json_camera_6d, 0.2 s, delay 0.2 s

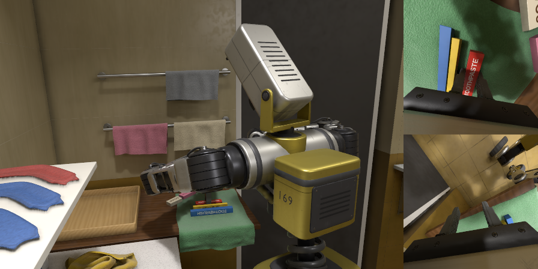R 227 211 1228, 3 98 22, -14 22 -97, 51. L 26 287 1195, 3 97 23, -13 -22 97, 25. Base. Camera 571, -3 -97 -23
{"right": {"position": [0.227, 0.211, 1.228], "rotation": [0.990, 0.003, -0.139, -0.136, 0.221, -0.966], "gripper": 0.051}, "left": {"position": [0.026, 0.287, 1.195], "rotation": [-0.991, 0.058, -0.121, -0.131, -0.219, 0.967], "gripper": 0.025}, "base": [0.000, 0.000, 0.000]}

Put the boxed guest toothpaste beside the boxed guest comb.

{"right": {"position": [0.227, 0.211, 1.228], "rotation": [0.990, 0.002, -0.138, -0.135, 0.222, -0.966], "gripper": 0.051}, "left": {"position": [0.026, 0.287, 1.195], "rotation": [-0.991, 0.058, -0.121, -0.131, -0.219, 0.967], "gripper": 0.040}, "base": [0.000, 0.000, 0.000]}
